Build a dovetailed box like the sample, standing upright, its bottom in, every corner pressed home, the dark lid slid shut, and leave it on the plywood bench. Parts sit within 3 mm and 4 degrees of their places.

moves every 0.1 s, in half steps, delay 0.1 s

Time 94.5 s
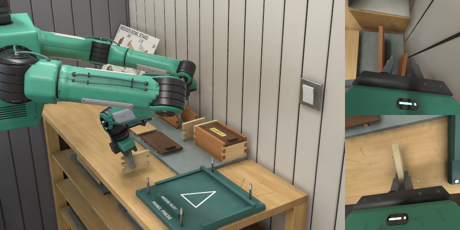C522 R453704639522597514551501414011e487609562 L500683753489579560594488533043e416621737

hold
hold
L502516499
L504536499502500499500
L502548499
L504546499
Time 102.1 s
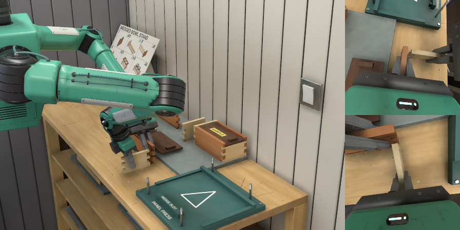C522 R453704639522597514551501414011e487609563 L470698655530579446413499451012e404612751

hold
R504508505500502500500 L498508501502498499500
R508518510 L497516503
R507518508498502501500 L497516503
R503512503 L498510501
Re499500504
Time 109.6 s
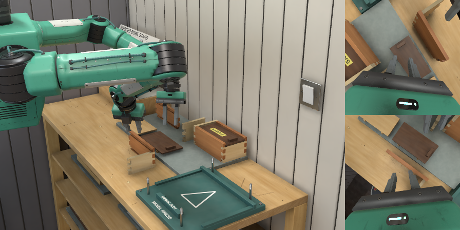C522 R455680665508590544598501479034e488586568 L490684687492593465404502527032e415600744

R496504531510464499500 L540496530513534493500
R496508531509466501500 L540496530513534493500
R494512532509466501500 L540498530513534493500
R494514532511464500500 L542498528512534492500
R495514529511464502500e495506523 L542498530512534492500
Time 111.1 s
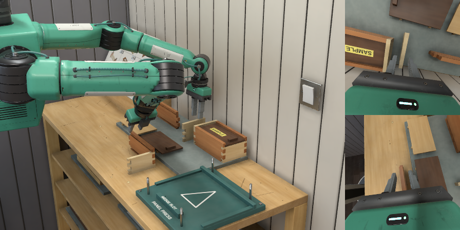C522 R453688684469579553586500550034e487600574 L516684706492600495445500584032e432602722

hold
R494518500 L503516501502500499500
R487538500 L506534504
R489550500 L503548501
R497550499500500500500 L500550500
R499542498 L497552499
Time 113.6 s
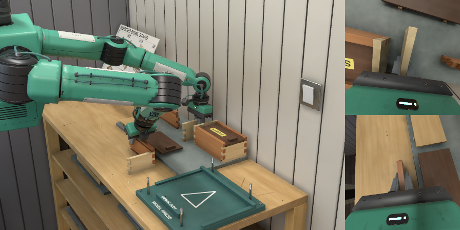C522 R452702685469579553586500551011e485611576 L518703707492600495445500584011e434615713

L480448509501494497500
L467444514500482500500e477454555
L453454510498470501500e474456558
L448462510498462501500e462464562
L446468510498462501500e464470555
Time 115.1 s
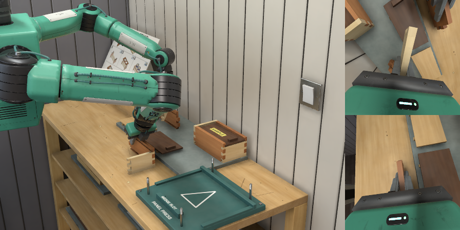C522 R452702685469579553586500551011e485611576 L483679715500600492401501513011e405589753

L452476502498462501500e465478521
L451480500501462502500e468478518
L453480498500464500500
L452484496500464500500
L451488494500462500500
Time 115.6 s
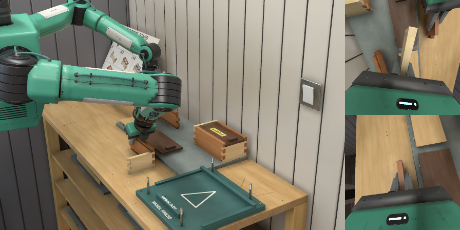C522 R452702685469579553586500551011e485611576 L470674716503600492402501478011e394584759

L454488491500462500500
L456488488500462500500
L455490486498462501500
L454494484498462501500
L456496484500464500500e481494507
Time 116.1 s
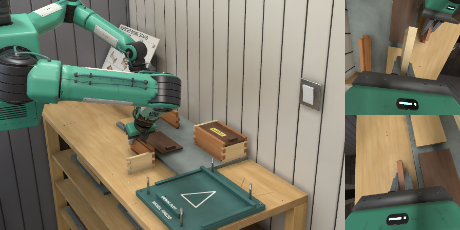C522 R452702685469579553586500551011e485611576 L458672713505600493416500446011e384582764

L459498480500464500500e485492505
L460498478500462500500
L457502475500462500500
L457502475500462500500
L458504472498462501500
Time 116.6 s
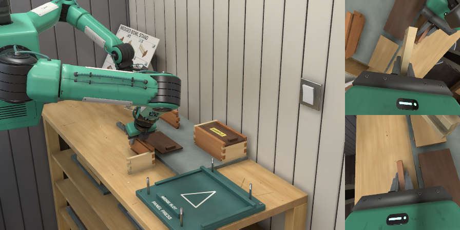C522 R452702685469579553586500551011e485611576 L447673708508600495439501420011e378581766

L462506469498462501500
L463510466500464500500
L462512465500464500500e511504496
L461512463500462500500e513510495
L463512462500462500500e514512497
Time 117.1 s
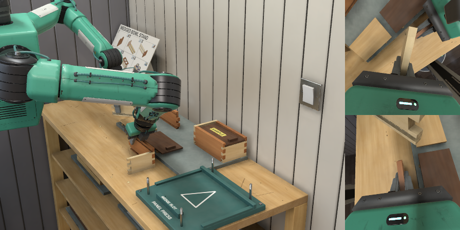C522 R452702685469579553586500551011e485611576 L437675701509600497470500405011e377583767

L461516461500462500500
L463516460500462500500
L463516460498462501500
L463514460498462501500
L463514460500462500500
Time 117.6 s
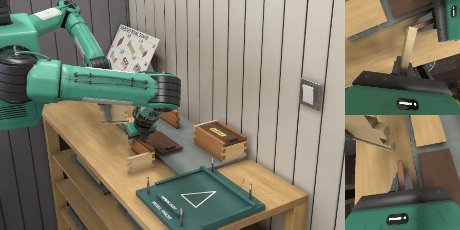C522 R452702685469579553586500551011e485611576 L427680690509600501508500400011e382590765

L463516460500462500500e533526484
L465520459500462500500
L472528463500464500500
L490550465500466500500
L510570473500468500500e540558475
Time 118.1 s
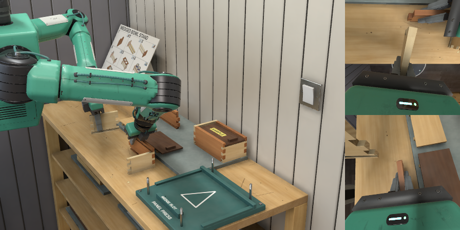C522 R452702685469579553586500551011e485611576 L419686681509600504538500408011e389597762

L524572483500478500500e537550472
L532564493500488500500e526538478
L529548498e516526486
L521530499e511516490
L510512499
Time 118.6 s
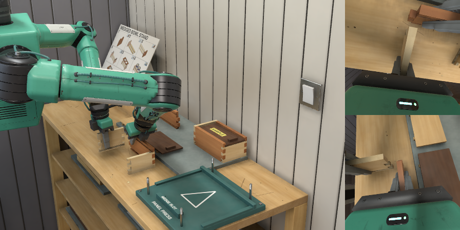C522 R452702685469579553586500551011e485611576 L426703679507600505551500414011e397609756

L502502499
hold
hold
L499498498
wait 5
L499498498
hold
hold
L508508504
L514516510500498500500
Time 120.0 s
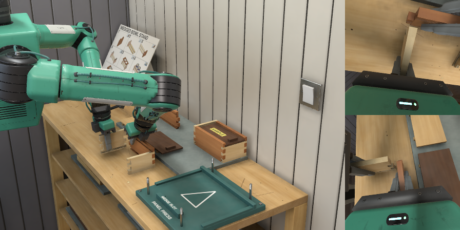C522 R452702685469579553586500551011e485611576 L427704679508600505551500414011e397610756

L512516509
L505510502
L500504500
hold
hold
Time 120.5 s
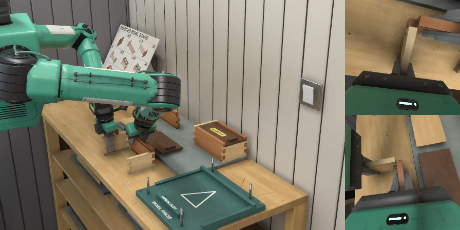C522 R452702685469579553586500551011e485611576 L430707681507600505551500414011e397611756

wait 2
L500502500
L503498501
L506498504
L510498505
L510498505
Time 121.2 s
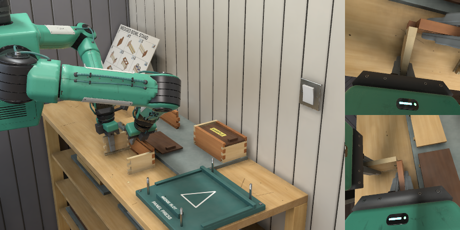C522 R452702685469579553586500551011e485611576 L431707682507600505551500414011e397611756

L510498505
hold
hold
hold
R497498497500498500500 L503498501
R496498495500496500500 L508498504
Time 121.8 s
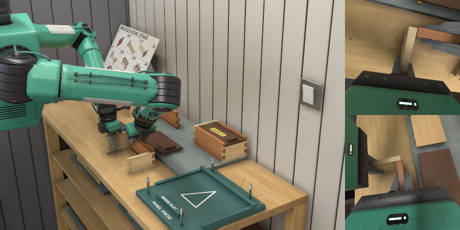C522 R452702685469579553586500551011e485611576 L432707683507600505551500414011e397610756

R494498494498496501500 L510498505
R488498491499494503500 L513498506
R484498491499492503500 Le508492497
R481498488497490503500
R479498488
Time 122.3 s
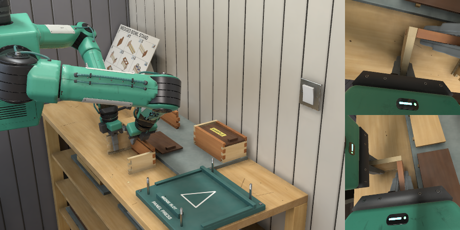C522 R452702685468579553586500551011e485612576 L434707683507600504551500414011e397609756

R478498486498488505500
hold
L509500507503500497500
hold
hold
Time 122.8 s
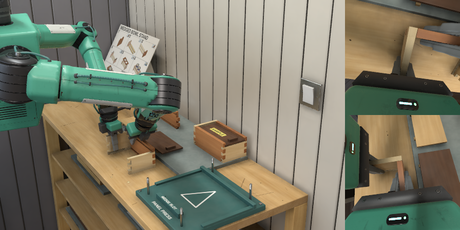C522 R452702685467579552585501552012e485612576 L433707683507600505551500414011e398609756

R484498491497494503500 L501498502502498499500
R487498494499496503500 L495498498500498500500
R494498496498500501500 L495498498
R499498498500502500500
R504498501501504497500
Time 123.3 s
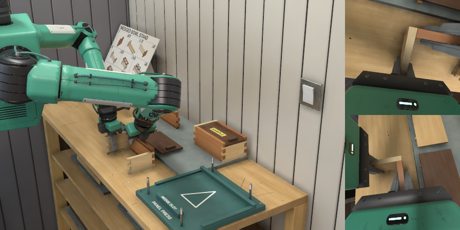C522 R451702685467579552585501552011e485612576 L432707683507600504552500414011e397610756

R507498502501506497500
L497498497
hold
hold
R502498499501502497500 L497498497
R499498498500500500514 L499498498500500500515
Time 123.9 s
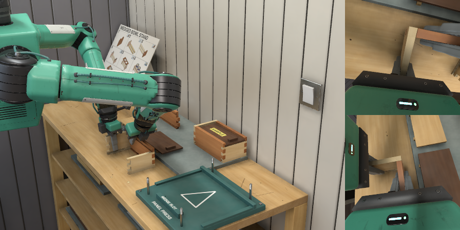C522 R452702685469579553586500551011e485611576 L433707683507600505551500414011e397610756

hold
hold
R499498496501500497500
hold
hold
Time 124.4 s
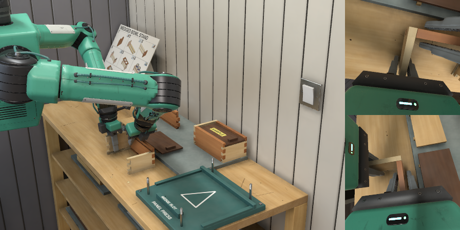C522 R452702685469579553586500551025e485611576 L433707683507600504551500414026e397610756

R501498496 L499494498
R508498480 L497472497
R519496464e508496468 L497444497
R526496453e508496457 L496414495e497450510
R523496452e508502455 L497402497502502499506e493440511
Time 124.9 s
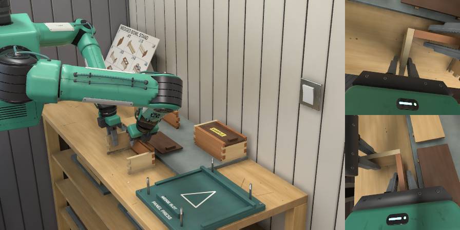C522 R456702679469579553586500551025e486610570 L432697683508600504551500414026e396603758

R520498459e505506460 L505416509502512495500
R513498472498500501474e503504471 L512442523501524491529
R505498485e500506483 L518468534502532489500
L520484538502534487540
L521492537502536487540
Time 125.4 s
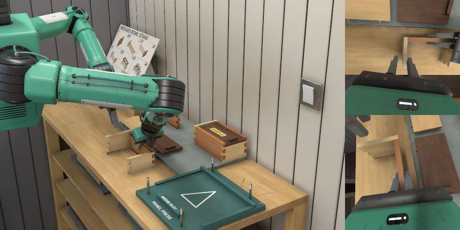C522 R459702672469579552586501551011e487610564 L436683688515599504535498406027e390594762

L521492535504536486540
L521492535504536486540
L521492535502536487534
L521496535501536485500e456490513
L521498535499534485500e458486513
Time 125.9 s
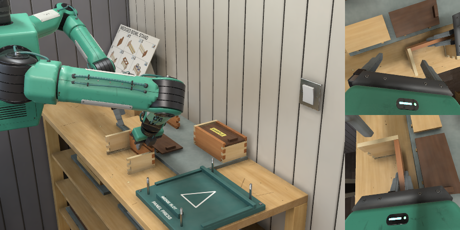C522 R459702673468579552586501551011e487610564 L442682698528596498501497400110e377591767

L521500535499534485500
L520504533500536487500e456506513
L518508534498536488500e456518509
L518510534495536487500e467510507
L519512531495536487500e474506505
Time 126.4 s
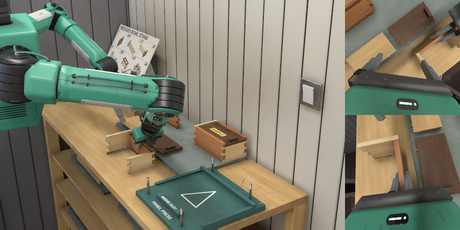C522 R459702673468579552586501551011e487610564 L447683708536592485469497405110e365591770

L519514531495536487500e480512503
L517518530493536487500e487518500
L516522533493536487500
L518524532493536487500
L518524532493536487500
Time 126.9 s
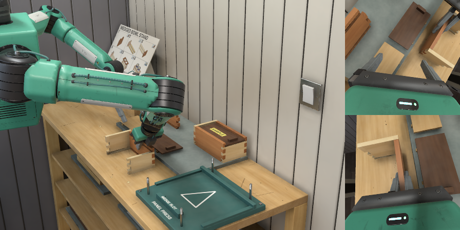C522 R459702673468579552586501551011e487610564 L452689717539586467439496421110e359594771

L517524530492536488500
L514524529492534488500
L511520526492532490500
L508516523495528491500
L508512516495520493500
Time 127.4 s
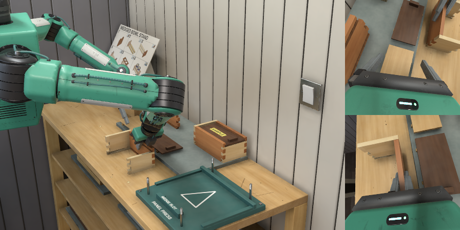C522 R459702673468579552586501551011e487610564 L457695725534579449418498443110e360602770

L505508509498514494500
hold
hold
L497498499500500500500
hold
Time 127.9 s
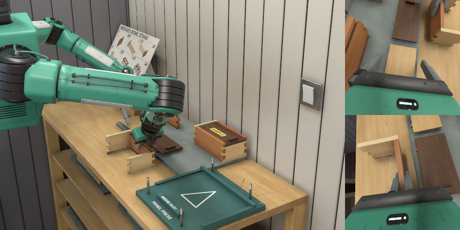C522 R459702673469579552586501551011e487610564 L458697727532577445413500450110e362606769

L499498498
hold
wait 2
L499516496
L498532494
L498536494
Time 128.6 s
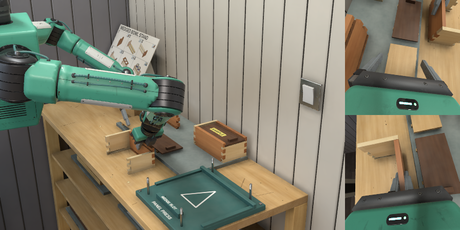C522 R459702673469579552586501551011e487610564 L458700727532577445413500450110e362607769

L499528496
L499514498
hold
hold
L499496496500500500460
